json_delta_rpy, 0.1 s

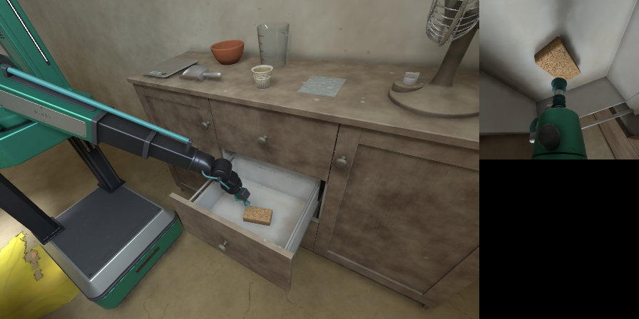R 681 312 84, 34 17 -93, 3 98 19, 40. Camera 1015 -122 773, -47 60 -64, 84 54 -11

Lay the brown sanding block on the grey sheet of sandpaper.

{"arm": {"position": {"x": 6.9, "y": 3.3, "z": -10.2}, "grip": 0.00}}
